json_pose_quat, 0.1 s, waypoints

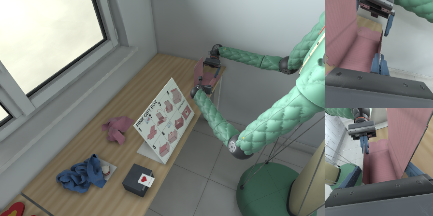R 712 -317 826, -1 87 -50, 100 1 -1, 110. L 660 -218 800, -3 -91 -40, -99 -2 11, 1. Base. Camera 241 924 1802, 43 -57 -70, -85 -52 -10
{"right": {"position": [0.712, -0.317, 0.826], "rotation": [0.358, -0.612, -0.613, -0.348], "gripper": 0.110}, "left": {"position": [0.660, -0.218, 0.800], "rotation": [0.415, 0.618, -0.566, 0.355], "gripper": 0.001}, "base": [0.000, 0.000, 0.000]}

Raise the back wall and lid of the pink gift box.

{"right": {"position": [0.687, -0.317, 0.799], "rotation": [0.370, -0.600, -0.610, -0.363]}, "left": {"position": [0.639, -0.217, 0.801], "rotation": [0.412, 0.621, -0.563, 0.356], "gripper": 0.000}, "base": [0.000, 0.000, -0.001]}
